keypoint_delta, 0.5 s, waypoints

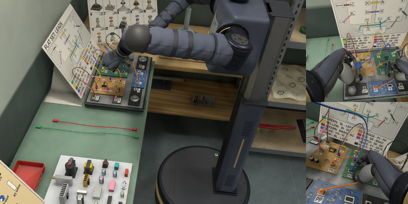R -78 1063 1499, -11 94 -33, -98 -5 20, 11, tips 15 28 125, 15 66 126, 6 43 73, -10 40 66, -21 39 60. L -105 943 1339, 18 85 50, 95 -28 14, 9, tips 18 -30 107, 18 -63 108, 7 -45 63, -10 -43 56, -22 -42 51. Base. Camera 1899, 5 65 76, 100 -7 0

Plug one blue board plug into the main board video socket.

R489426541542473455550496469t500499500i500500500m500501500r500500500l500500499 L537488515424512498443500491t500496498i501507496m500501500r500501501l501501501 B500500500
